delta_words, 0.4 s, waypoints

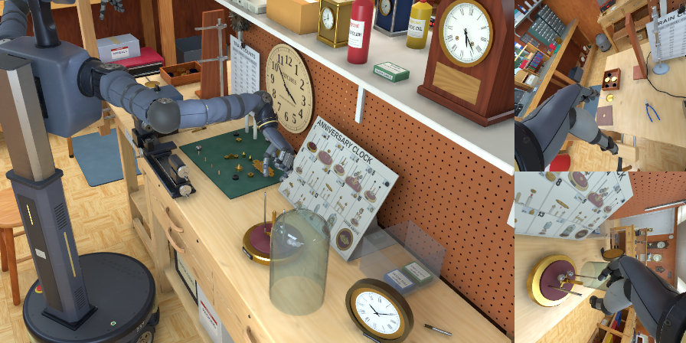R 55 888 1366, -30 81 -50, 90 6 -43, 21, tips 15 21 124, 15 72 125, 6 43 74, -10 40 66, -21 39 59. L -582 655 2196, 0 100 0, -48 0 -88, 96, tips 15 12 123, 21 -106 124, 4 -106 125, -13 -107 122, -28 -104 102. Base. Camera 1111, 0 54 84, 100 0 0

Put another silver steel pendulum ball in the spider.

R left 45 down 31 away 146 tipaway 11 ccw 16 tipright 2 close 1t500500500i500500500m500500500r500501499l500500500 L right 0 B500500500
